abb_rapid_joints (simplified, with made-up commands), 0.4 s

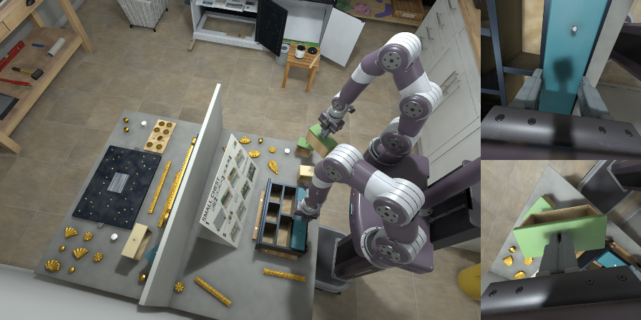R joints 25 11 28 131 2 9 -79, 278 -291 261, 1 0 -100, -79 61 -1, 5. L joints -30 33 51 102 3 -7 121, 282 63 107, 1 0 -100, -100 -8 -1, 56. Torso joints 916. Base. Camera 464 496 1255, 12 -48 -87, -96 -29 3
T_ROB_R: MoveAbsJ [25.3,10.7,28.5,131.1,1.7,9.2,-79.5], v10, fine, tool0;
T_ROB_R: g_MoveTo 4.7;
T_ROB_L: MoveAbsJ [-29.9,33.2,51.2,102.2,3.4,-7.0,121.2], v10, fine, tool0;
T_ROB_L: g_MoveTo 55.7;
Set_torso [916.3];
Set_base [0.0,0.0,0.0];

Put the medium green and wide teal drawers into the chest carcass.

T_ROB_R: MoveAbsJ [25.3,10.7,28.5,131.1,1.8,9.2,-79.5], v10, fine, tool0;
T_ROB_R: g_MoveTo 0.0;
T_ROB_L: MoveAbsJ [-30.0,33.4,51.4,102.0,3.8,-7.2,121.0], v10, fine, tool0;
T_ROB_L: g_MoveTo 40.0;
Set_base [0.0,-0.2,0.0];
